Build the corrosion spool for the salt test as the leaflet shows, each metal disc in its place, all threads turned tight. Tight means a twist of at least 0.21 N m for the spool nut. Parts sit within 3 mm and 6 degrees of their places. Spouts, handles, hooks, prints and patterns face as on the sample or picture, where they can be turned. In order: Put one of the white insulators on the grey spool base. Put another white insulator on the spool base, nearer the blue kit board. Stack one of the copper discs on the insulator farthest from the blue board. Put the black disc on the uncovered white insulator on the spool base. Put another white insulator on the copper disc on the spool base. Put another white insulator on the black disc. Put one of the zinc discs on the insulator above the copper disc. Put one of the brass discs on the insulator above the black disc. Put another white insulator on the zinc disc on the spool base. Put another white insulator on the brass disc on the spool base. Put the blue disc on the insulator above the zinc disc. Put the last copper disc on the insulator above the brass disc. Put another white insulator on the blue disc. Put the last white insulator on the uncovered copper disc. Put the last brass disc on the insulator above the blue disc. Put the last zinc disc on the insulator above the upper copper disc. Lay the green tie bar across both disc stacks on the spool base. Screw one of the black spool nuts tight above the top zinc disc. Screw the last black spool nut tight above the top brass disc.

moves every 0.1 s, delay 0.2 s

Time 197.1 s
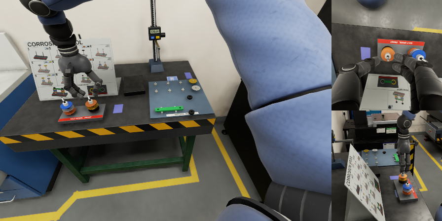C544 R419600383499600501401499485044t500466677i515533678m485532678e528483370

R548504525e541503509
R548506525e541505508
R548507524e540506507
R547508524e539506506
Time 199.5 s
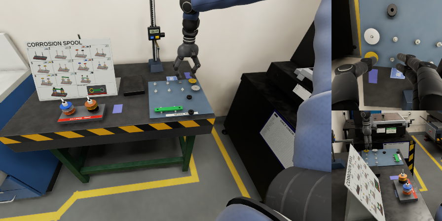C544 R538619448499600500401499483051t500462677i515536678m485536678e613504372

R510508504
hold
hold
hold
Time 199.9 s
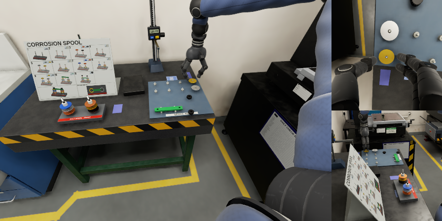C545 R544623452499600500401500483051t500462677i515536678m485536678e615508372

R499498499500500500500
R500499499
R500503498
R500510498
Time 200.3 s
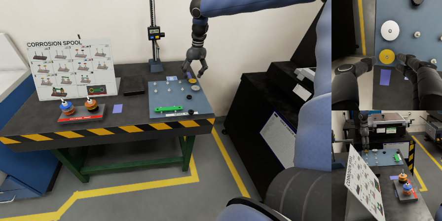C544 R544623452500600500401500483051t500462677i515536678m485536678e615508372

R500514498
R500515498
R500510498
hold
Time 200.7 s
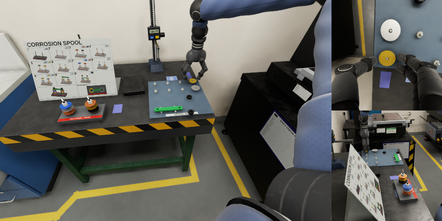C544 R545628451500600500401500483051t500462677i515536678m485536678e616511373

hold
Rt500504500i500496500m500496500
Rt500505500i500495500
Rm500496500
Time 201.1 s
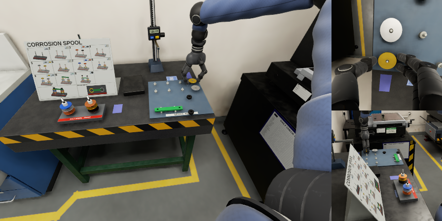C544 R545630451499600500401500483050t500463677i515536678m485536678e616511373

Rt500505500i500495500m500496500
Rt500505500i500495500m500496500
Rt500501500i500495500m500500501
Rt500502500i500499500m500499500
Rt500506498i500496499m500496499
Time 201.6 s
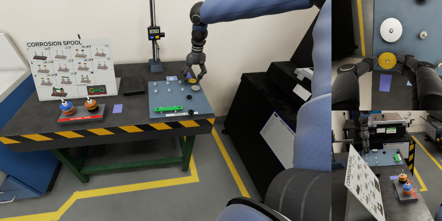C544 R545630451500600500401500483042t500467677i515532678m485531678e616511373

Rt500510497i500494498m500493498
Rt500512497i500493498m500492498
Ri500492498
hold
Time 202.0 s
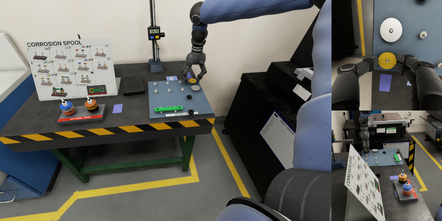C544 R545630451500600500401500483041t500468676i515531678m485531678e616511373

Rm500492498
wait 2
R499490499
R497482498
R484475492
R470475486e485487502
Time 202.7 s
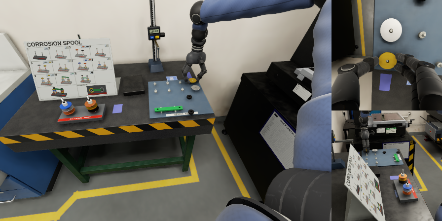C545 R544627451499600500401500483040t500469676i515531678m485531678e616510373

R457479481e478487505
R452484479e475491508
R450487479e474494509
R449487478e473493508
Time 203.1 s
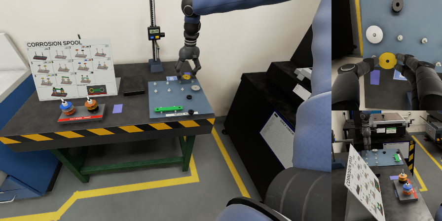C544 R529619444500600501401500483040t500469676i515531678m485531678e609504374

R450487478e472493508
R450486478e472493507
R450487478e469493507
R450488478499501501500e468495507
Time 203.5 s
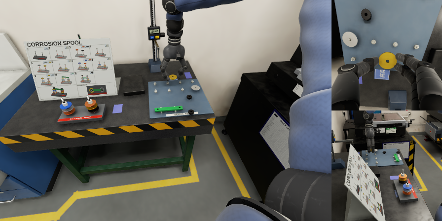C544 R508614436500600501401500483040t500469676i515531678m485531678e597500376

R450487478e467495507
R450487478e466495506
R450486478e465494505
R450487477e463495504
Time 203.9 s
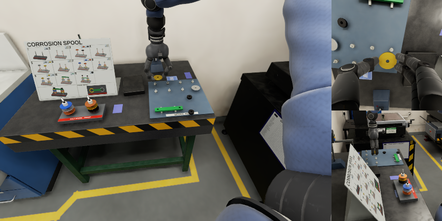C544 R488609427500600500401500484040t500469676i515531678m485531678e583497378

R450486478e463495503
R450487478e461496502
R450487479e461496501
R451488478e460496500
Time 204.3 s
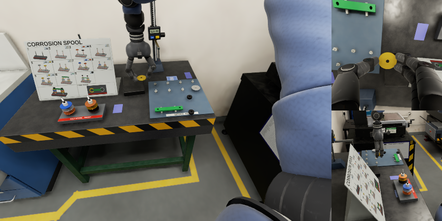C544 R467604418500600500401500484040t500469676i515531678m485531678e567493379

R451487478e459494498
R450487478e455484490
R450487478e454484488
R450486478e455491490
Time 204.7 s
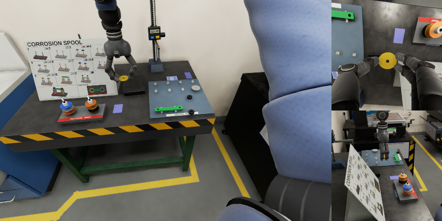C544 R446600409499600500401499484040t500469676i515531678m485531678e549488376

R450488478e457499493
R450492478e456502493
R450496478501501500500e455504493
R449499478e454507492
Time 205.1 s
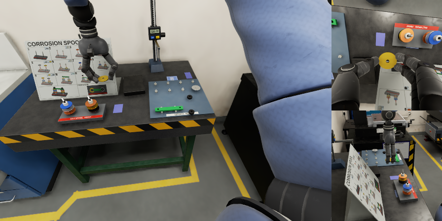C544 R423595399500600500401500484040t500469676i515531678m485531678e531485372

R449503477e453509491
R449505477500500501500e454511490
R451505478e456511489
R456505481
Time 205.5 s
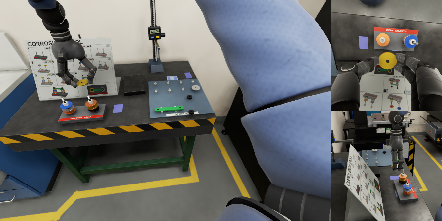C544 R405597391500600500401500485040t500469676i515531678m485531678e511487367

R466503485
R476502489
R488500494
hold
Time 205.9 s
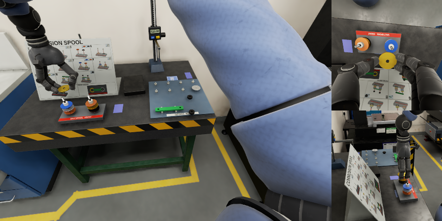C544 R390599384500600500401500485040t500469676i515531678m485531678e498491363

hold
hold
R501501490
R502504482
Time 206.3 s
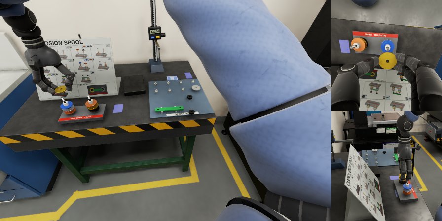C544 R389599384499600500401499485040t500469676i515531678m485531678e497491363

R502506483
R502508489
R500508495
R499508497e496505501
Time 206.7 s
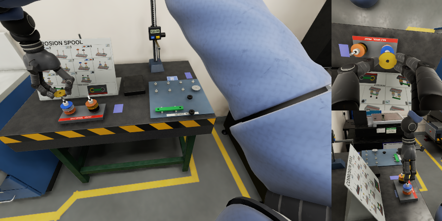C544 R390602379499600500401499485040t500469676i515531678m485531678e498492364

R499507498
R500507498
R500511499
R500514499
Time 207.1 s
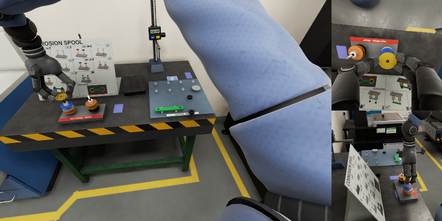C544 R390605378499600500401499485040t500469676i515531678m485531678e498493365

R500514499
R500511499t500507498i500494498m500493498
Rt500502500i500498500m500498500
Rt500499500i500501500m500501500
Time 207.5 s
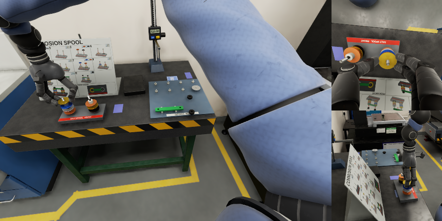C544 R390611378499600500401499485040t500469676i515531678m485531678e498497367

Rt500498500i500502500m500502500
Rt500497500i500503500m500503500
Ri500503500m500503500
hold
Rt500498500i500501500m500501500
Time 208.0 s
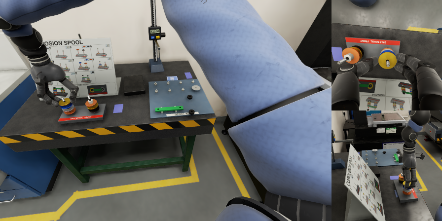C544 R390612378499600500401499485046t500465677i515534678m485534678e498497367

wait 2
R499485499t500499500i500501500m500501500
R501469499e501483491
R508458501
R518459505
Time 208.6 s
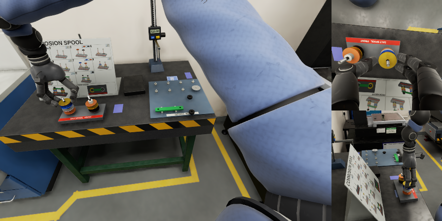C544 R390608378499600500401499485050t500463677i515536678m485535678e499494365

R533473511
R545491515e540492512
R552500517e545495515
R553500516e546497514
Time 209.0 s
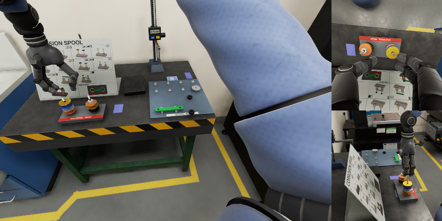C544 R400595382499600501401499485050t500463677i515536678m485536678e512486367

R552499516e546499513
R551500515e544500511
R551502516e544501510
R551504516e543503509
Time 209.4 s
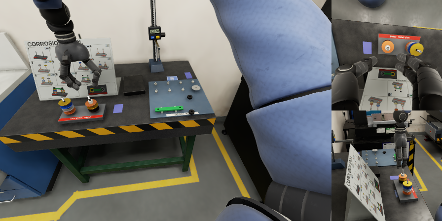C544 R422595389499600500401499485050t500463677i515536678m485536678e532484372

R551507516e543505508
R551508516500499499500e542505506
R550509516e542506505
R551509516500500499500e542507504
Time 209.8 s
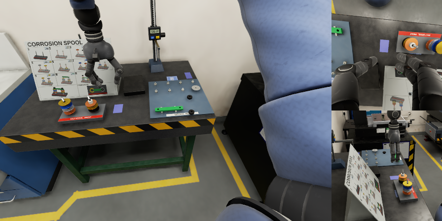C544 R443598397499600500401499485050t500463677i515536678m485536678e552485375

R550508515e542508503
R551508516e542508501
R550509515e541509500
R551509516e541510499
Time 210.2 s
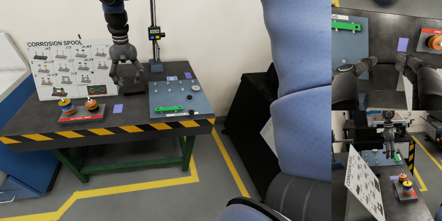C544 R464602404499600500401499484050t500463677i515536678m485536678e570488376

R550509515e540510498
R550509516e539510496
R550508516e539511495
R551508516e538511494
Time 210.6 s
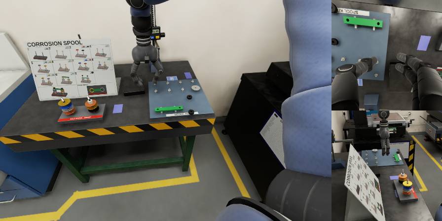C544 R488607412499600500401499484050t500463677i515536678m485536678e588491375

R551508516e537512494
R551509516e536512493
R551509516500499499500e534512492
R550509515e533512491
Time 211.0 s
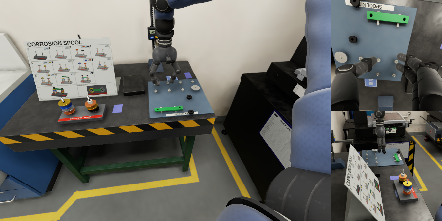C544 R507611419499600500401499484050t500463677i515536678m485536678e604496372

R550509515e532514491
R550509516e531514491
R549511516e530515491
R546513515e525515493
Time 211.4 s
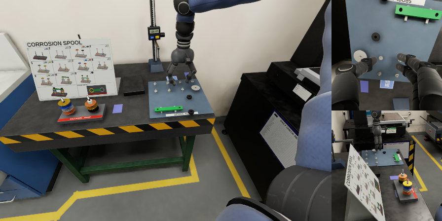C544 R528615426499600500401499483050t500463677i515536678m485536678e618501367

R535515510e518514496
R523514507e510511499
R510508502
hold
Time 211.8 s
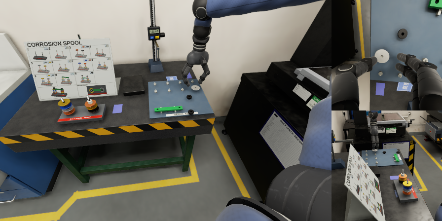C544 R545622432499600500401499483050t500463677i515536678m485536678e627506365

R499498498
hold
R500500499
R500506499
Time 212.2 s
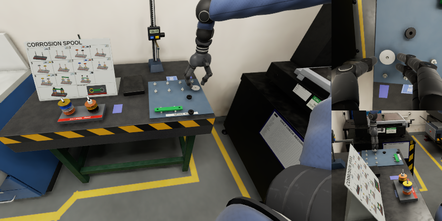C544 R547623433500600500401500483050t500463677i515536678m485536678e627506365

R499513498e504516505
R499515498e505521506
R500512499e505519505
R499506499
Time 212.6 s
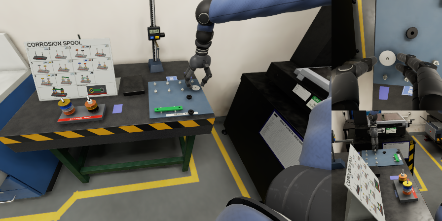C544 R547627433500600500401500483050t500463677i515536678m485536678e628511366

hold
hold
Ri500496500m500496500
Ri500495500m500495500
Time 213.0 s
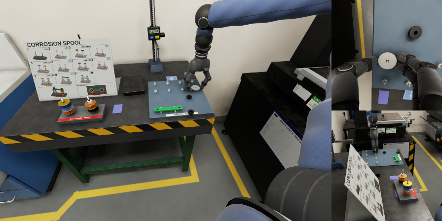C544 R547630433500600500401500483050t500463677i515536678m485535678e628513367

hold
Ri500495500m500495500
Ri500495500m500495500
Ri500495500
Ri500499500m500495500
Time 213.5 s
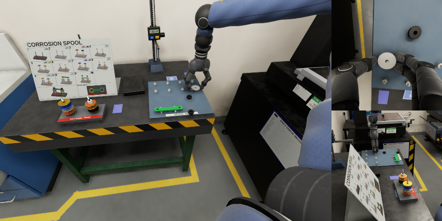C544 R547630433500600500401500483047t500462677i515531678m485532678e628513367

Ri500501500m500495500
Rt500504499i500498499m500498499
Rt500507498i500494498m500495498
Rt500510498i500491498m500493498
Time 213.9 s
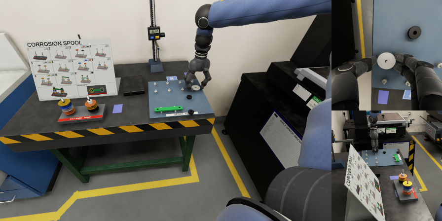C544 R547630433499600500401500483045t500462677i515530678m485529678e629513367

Rt500509498m500492498
hold
Rt500508498i500491498m500492498
hold
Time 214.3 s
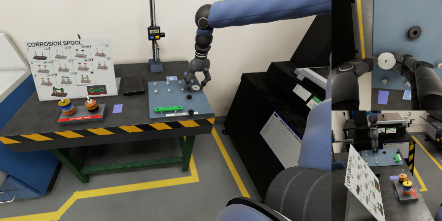C544 R547630433500600500401500483040t500466676i515529678m485528678e629513367

hold
R500490498
R497480498
R484474494
R467475488
R454479484e473485510
R449483483e469485512
